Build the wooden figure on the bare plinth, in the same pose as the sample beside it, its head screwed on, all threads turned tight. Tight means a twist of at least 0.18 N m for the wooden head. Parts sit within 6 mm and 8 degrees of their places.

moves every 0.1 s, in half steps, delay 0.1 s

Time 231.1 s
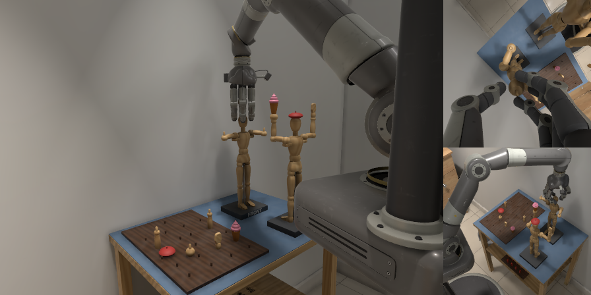C511 R519521520500600499494499400044t500465676i530504674m500532678r470504674e536442423

R500500500502410501500
R502500501500394500500
R502500501500392500500
R500500500500394500500
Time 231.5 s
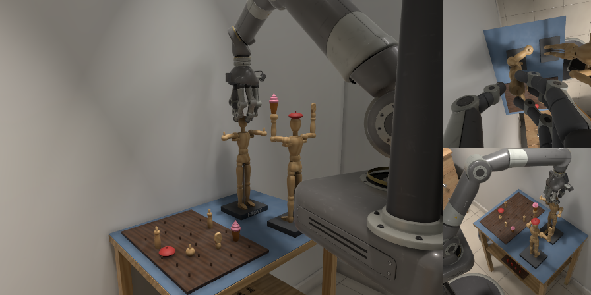C511 R519521520500600500555500417044t500465676i530504674m500532678r470504674e540440424

R500498500500394500500
R502498501502394501500
R502500501502394501500
R500500500500392500500
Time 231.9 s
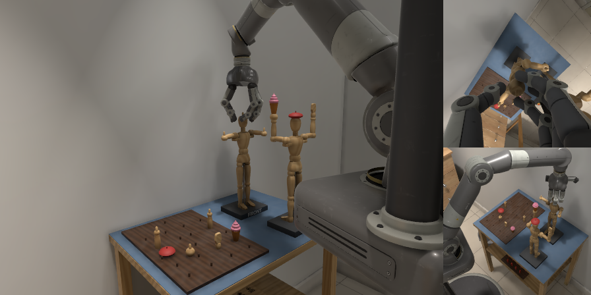C511 R519521520500600500599500483044t500465676i530504674m500532678r470504674e545439425

R500500500500394500500
R499500502500396500500
R500500500500398500500
R500500500500398500500
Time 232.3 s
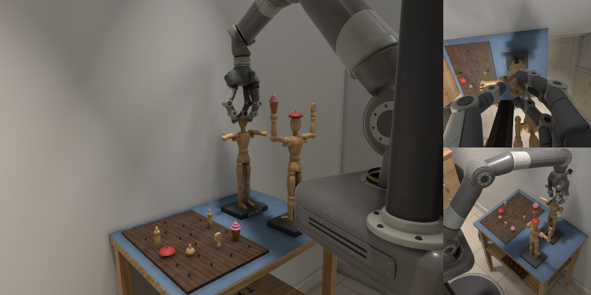C511 R519521520500600500581500559044t500465676i530504674m500532678r470504674e550438427

R500500500500398500500
R500498500500398500500
R500498500500398500500
R500500500500400500500
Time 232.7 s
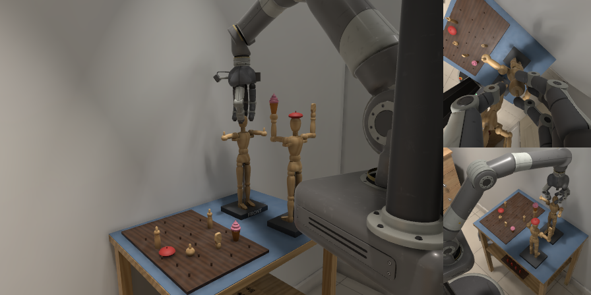C511 R519521520500600500516500599044t500465676i530504674m500532678r470504674e554438429

R498500499500400500500
R498500499498398499500
R500500500498398499500
R500500500500398500500
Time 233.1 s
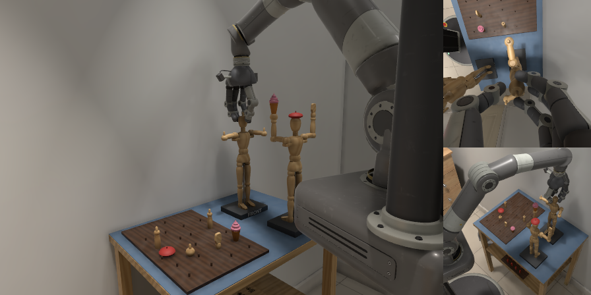C511 R519521520500600500442500582044t500465676i530504674m500532678r470504674e557438430

R500500500499398502500e524500509
R501500498500400500500
R502500501500400500500
R500500500500398500500
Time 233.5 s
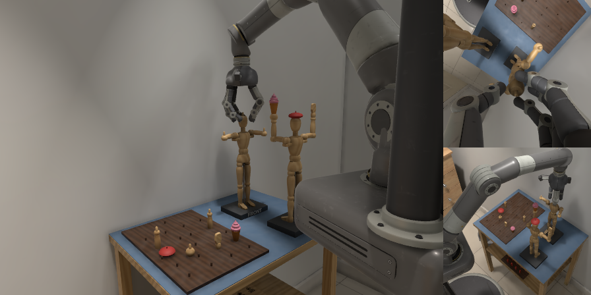C511 R519521520500600500402500518044t500465676i530504674m500532678r470504674e562438432

R499500497500398500500
R501502498500398500500
R500500500500398500500
R500500500500400500500
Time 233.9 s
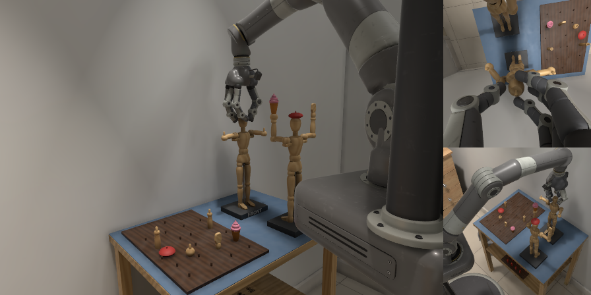C511 R519521520500600500417500444044t500465676i530504674m500532678r470504674e565438434

R502500501500400500500
R501500498500404500500
R500500500500442500500
R500500500500480500500
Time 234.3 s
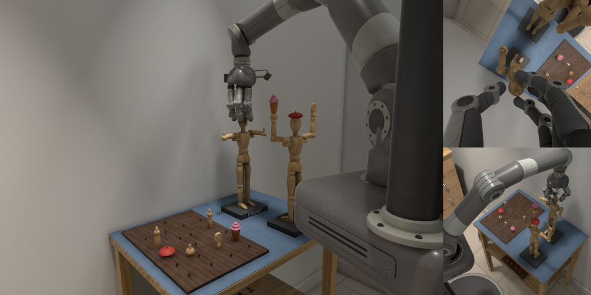C511 R519521520500600500474500403044t500465676i530504674m500532678r470504674e569439435

hold
hold
Rt500504501m500498501
Rt500506500m500494499
hold
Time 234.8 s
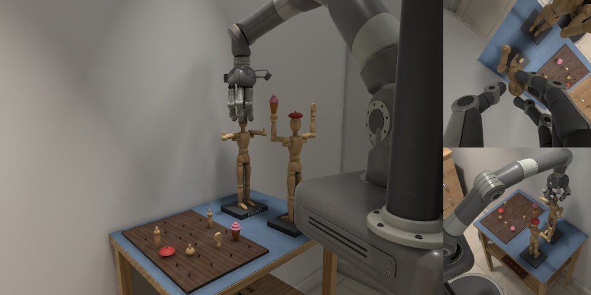C511 R519521520500600500478500403042t500466676i530504674m500532678r470504674e569440435

Rt500507499m500494499
Rt500507499m500494498
hold
Rt500506500m500495499
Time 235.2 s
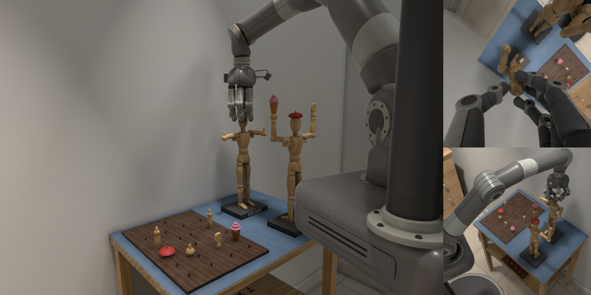C511 R519521520500600500477500403029t500472676i530504674m500525676r470504674e569440435

Rt500505499m500495498
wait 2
R501500498500516500500
R500500500500536500500m500495499
R500500500500564500500
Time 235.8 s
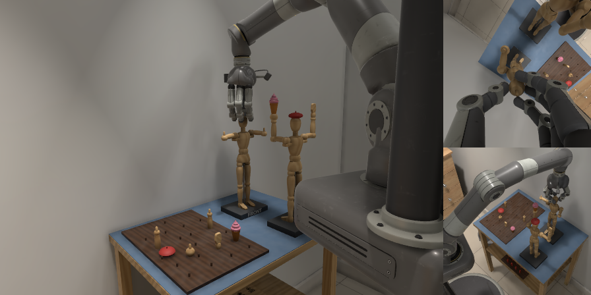C511 R519521520500600500469500405029t500473676i530504674m500524676r470504674e569439435

R500500500500588500500
R500500500498598499500
R500500500498600499500
R500500500500602500500
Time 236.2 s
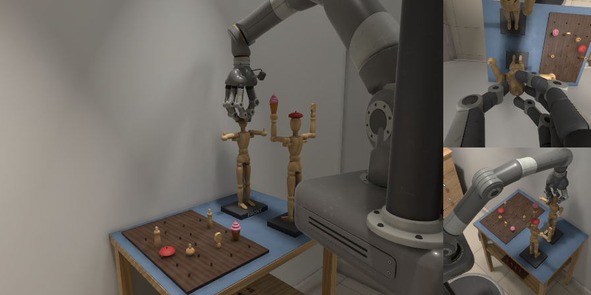C511 R519521520500600499417500444028t500473676i530504674m500525676r470504674e566439434

R500500500502602501500
R500500500500604500500
R500500500500604500500e489500496
R500500500500604500500
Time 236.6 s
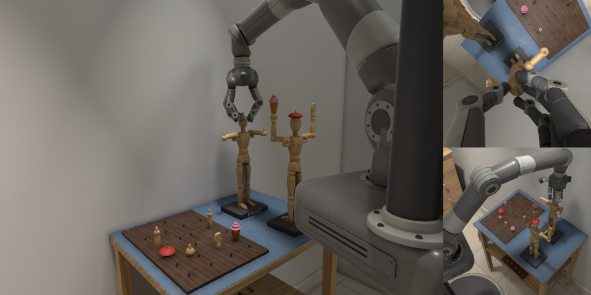C511 R519521520500600500402500519029t500473676i530504674m500525676r470504674e562438432

R500500500500604500500
R500500500500604500500
R500500500500604500500
R500500500500604500500
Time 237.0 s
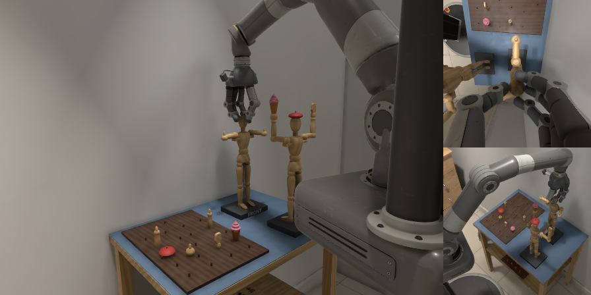C511 R519521520500600500444500583028t500473676i530504674m500525676r470504674e559438431

R500500500500604500500
R500500500500604500500
R500500500500604500500
R500500500500604500500
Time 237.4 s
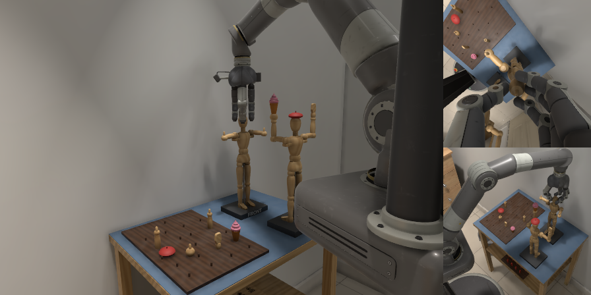C511 R519521520500600500520500598029t500473676i530504674m500525676r470504674e555438429

R500500500500606500500
R500500500500606500500
R500500500501604498500
R500500500501604498500
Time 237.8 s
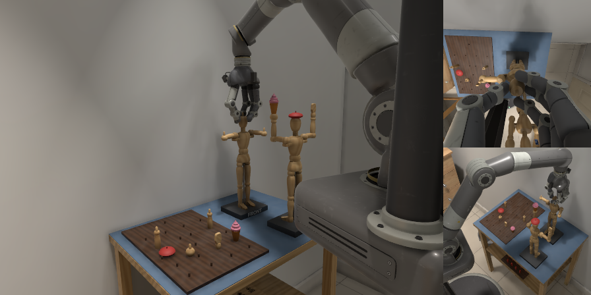C511 R519521520500600500584500554029t500473676i530504674m500525676r470504674e551438428

R500500500500604500500
R500500500500604500500
R502502501500604500500
R500502500500604500500
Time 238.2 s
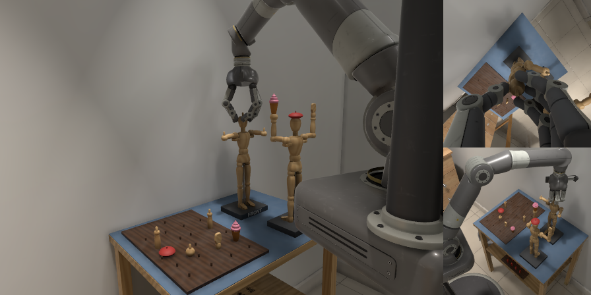C511 R519521520500600500598500478029t500473676i530504674m500525677r470504674e546439426

R500500500500604500500
R500500500500604500500
R500500500500604500500
R500500500500604500500e480508497
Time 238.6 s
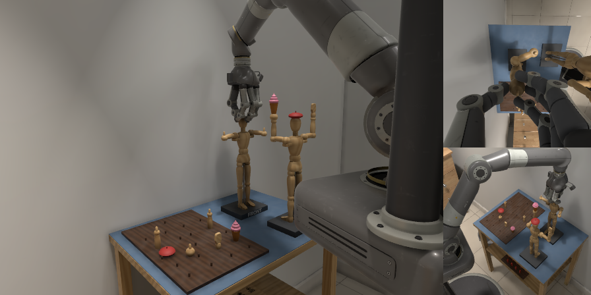C511 R519521520500600500544500410029t500473676i530504674m500525677r470504674e540440424

R500502500498602499500
R500500500500568500500
R500500500500526500500
R501500498500504500500
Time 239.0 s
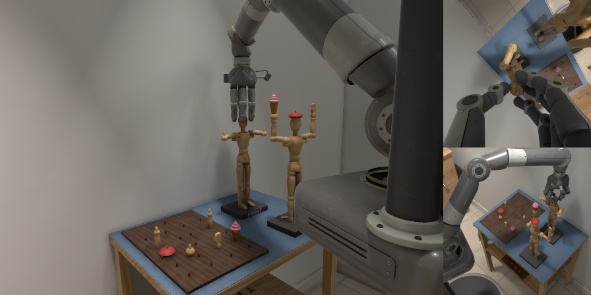C511 R519521520500600500495500400029t500473676i530504674m500525677r470504674e537442423

hold
Rt500495500m500503500
Rm500502499
Rt500496499m500502499
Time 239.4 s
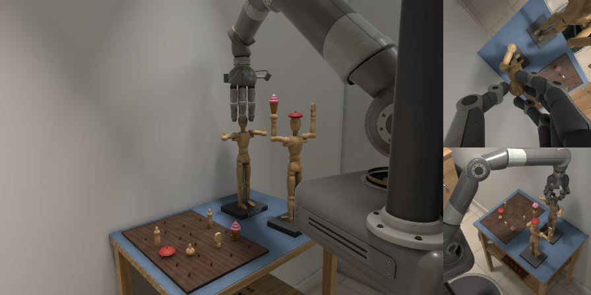C511 R519521520500600500495500400031t500471676i530504674m500526676r470504674e537442423

Rt500496499m500503500
Rt500495499m500506501
Rt500497500m500505501
Rm500503501
hold
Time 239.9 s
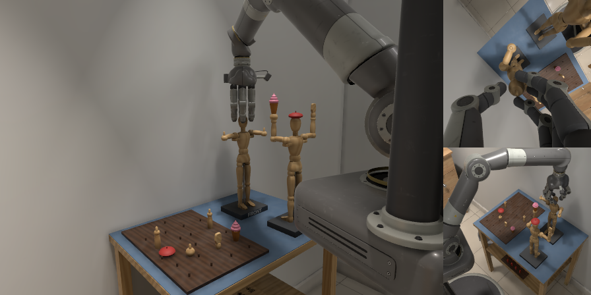C511 R519521520500600500495500400042t500466675i530504674m500531677r470504674e537442423

Rm500501501
hold
Rm500501501
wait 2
R502500501500454500500
R502500501500410500500
R502500501500394500500
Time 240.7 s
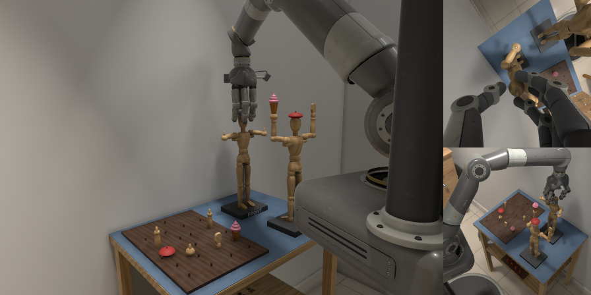C511 R519521520500600500519500402044t500465676i530504674m500533678r470504674e538441423

R500500500500392500500
R500500500500394500500
R500498500500396500500
R500498500500396500500
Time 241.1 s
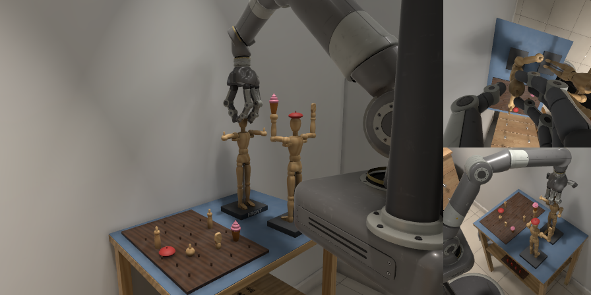C511 R519522520500600500584500446044t500465676i530504674m500533678r470504674e543440425

R500500500500396500500
R499500502499398502500
R499500502499398502500
R502500501500398500500
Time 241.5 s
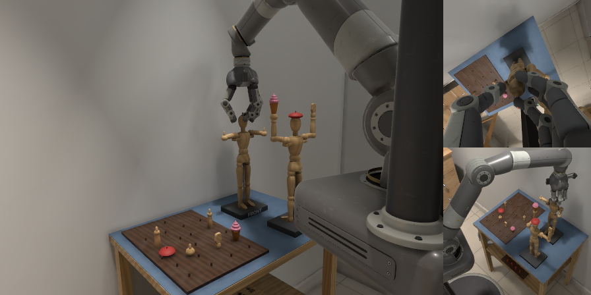C511 R519521520500600500598500521044t500465676i530504674m500533678r470504674e548439427

R500500500500398500500
R498500499500396500500
R500500500500398500500
R500498500500398500500
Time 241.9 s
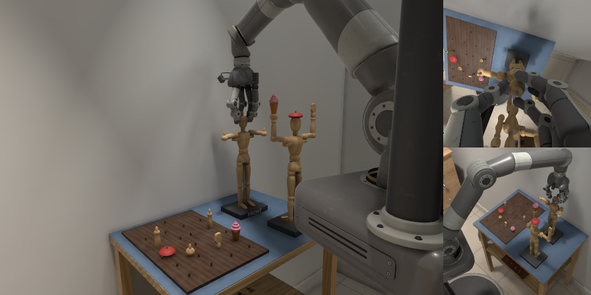C511 R519522520500600500554500584044t500465676i530504674m500533678r470504674e552438428

R500498500499398502500
R500500500499396502500
R500500500500396500500
R500500500500398500500
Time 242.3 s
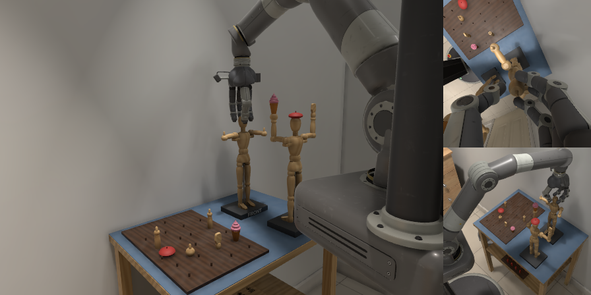C511 R519521520500600500478500598044t500465676i530504674m500533678r470504674e556438430

R500500500500398500500
R500500500500398500500
R498500499500398500500
R498500499500408500500
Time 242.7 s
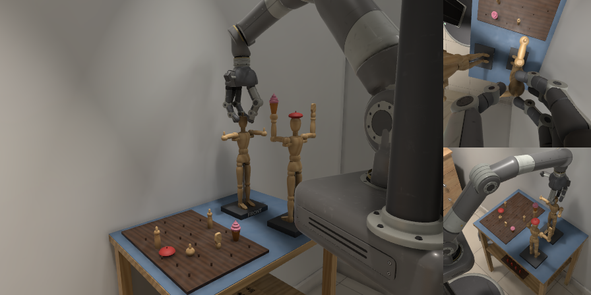C511 R519521520500600500416500554044t500465676i530504674m500533678r470504674e560438431

R503500499500444500500
hold
R500500500
hold
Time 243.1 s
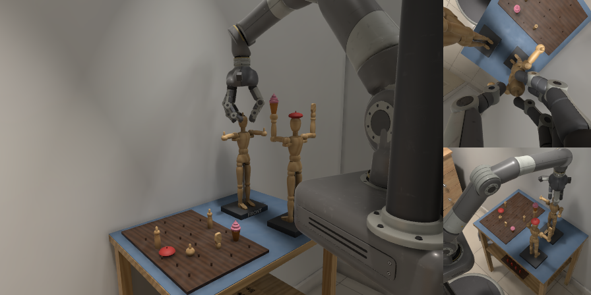C511 R519521520500600500402500522044t500465676i530504674m500533678r470504674e562438432

Rt500503501m500498501
Rt500505500m500494499
Rt500506500
Rt500506500m500494499
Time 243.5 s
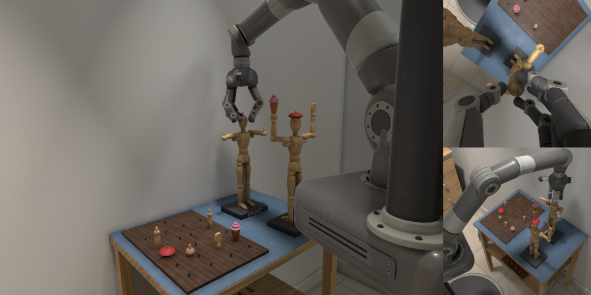C511 R519521520500600500403500523039t500468676i530504674m500530678r470504674e562438432

Rt500506500m500494499
Rt500506500m500495499
Rt500506499m500495498
Rt500507499m500495498
hold
Rm500495499
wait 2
R500500500500516500500
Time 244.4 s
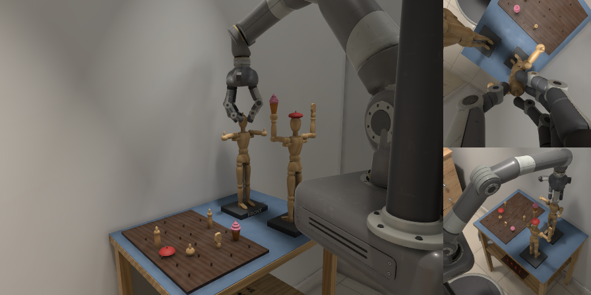C511 R519521520500600500403500523030t500473677i530504674m500526677r470504674e562438432

R500500500500536500500
R500500500500566500500
R500500500500590500500
R500500500500600500500
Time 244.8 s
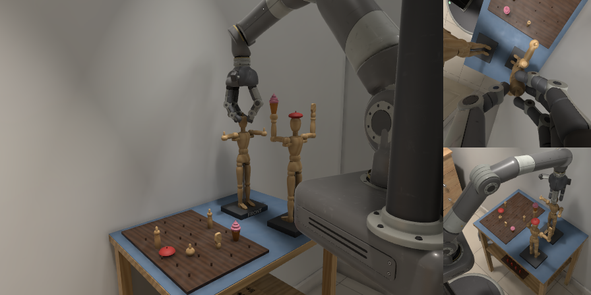C511 R519521520500600500413500549030t500473677i530504674m500526677r470504674e560438431

R500500500500602500500e491498497
R500500500500602500500
R502500501500602500500
R502500501500602500500
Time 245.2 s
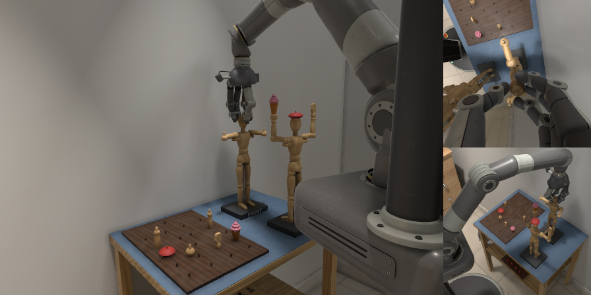C511 R519521520500600499471501596030t500473677i530504674m500526677r470504674e558438430

R502500501500604500500
R502500501501602498500
R502500501501602498500
R499500502500604500500
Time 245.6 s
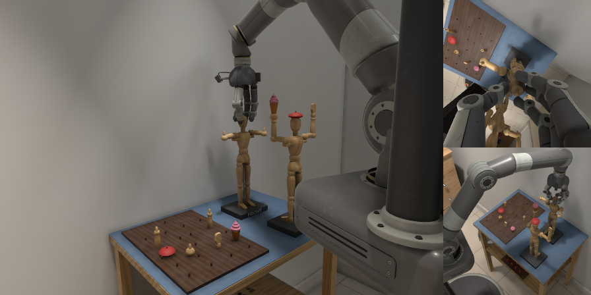C511 R519521520500600499547500588029t500473677i530504674m500525677r470504674e554438429

R500500500500604500500
R502500501500602500500
R502500501501594498500
R502500501501560498500
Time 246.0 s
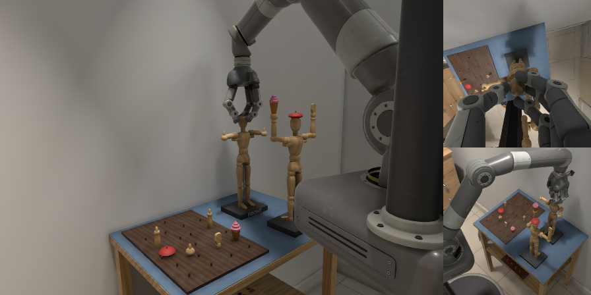C511 R519521520500600499596501530029t500473677i530504674m500525677r470504674e549438427

hold
hold
R502502501500500500500
hold
Rt500506498i500539511m500497499r500539511
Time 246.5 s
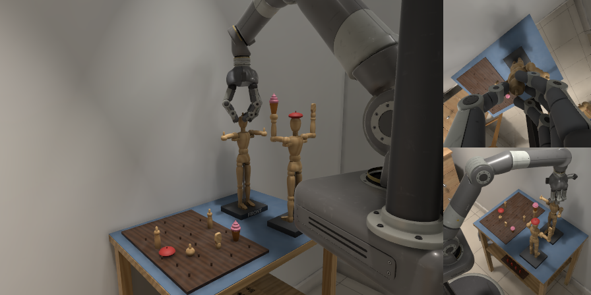C511 R519521520500600500600500503029t500473677i530504674m500525677r470504674e548438426

Rt500514495i500615488m500484495r500616488
Rt500522491i500603490m500472489r500604490
R504502501500504500500t500525490i500564485m500468487r500564485
R504504501500508500500i500509495r500509495
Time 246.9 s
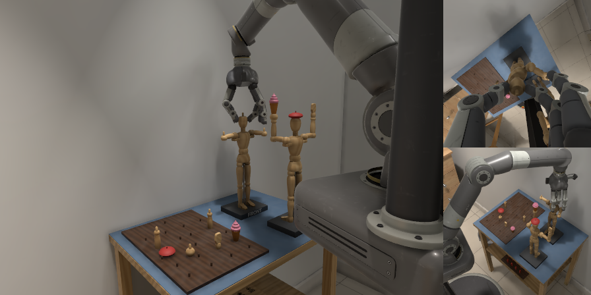C511 R519521520500600500600500503027t500474676i530592678m500524677r470593678e548438426

R502506501500518500500r500497502
R502506501500528500500i500493504r500494503
R502506501500532500500i500493503r500495502
R502506501500534500500
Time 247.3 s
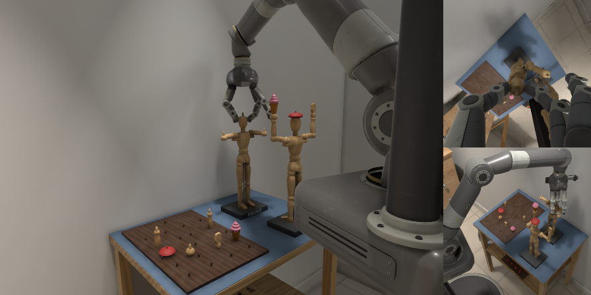C511 R519521520500600500600500490026t500474676i530601673m500524677r470603673e547438426

R504506501500534500500i500496502r500496502
R504506501498534499500i500498501r500496502
R502506501498534499500
R502506501500534500500
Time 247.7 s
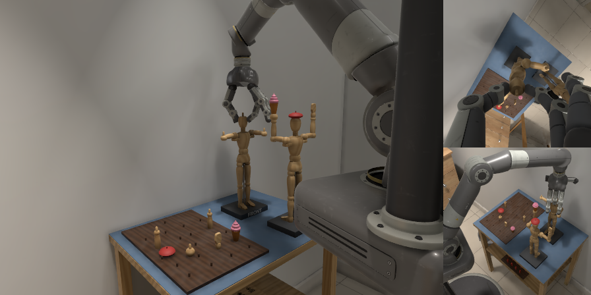C511 R519521520500600500594500466026t500474676i530596676m500524677r470597675e545439426

R504506500500534500500
R504506500500532500500
R504506500500520500500
hold
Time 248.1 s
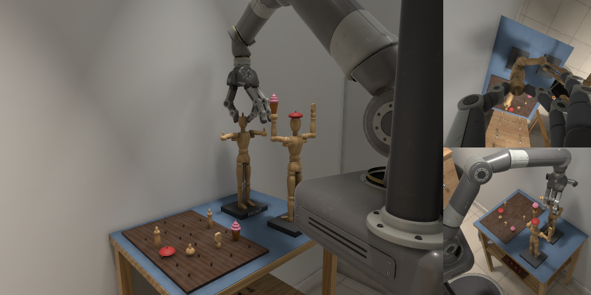C511 R519521520500600500583500444026t500474676i530595676m500524677r470595676e544439425

hold
R504506500498508499500
R504508500498518499500
R503508499500528500500
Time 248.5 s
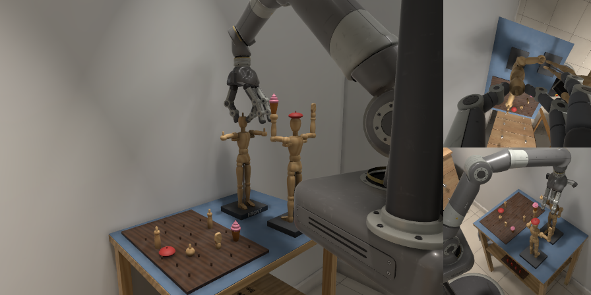C511 R519521520500600500580500440026t500474676i530595676m500524677r470595676e543439425

R503508499500532500500
R504508500498522499500
hold
hold
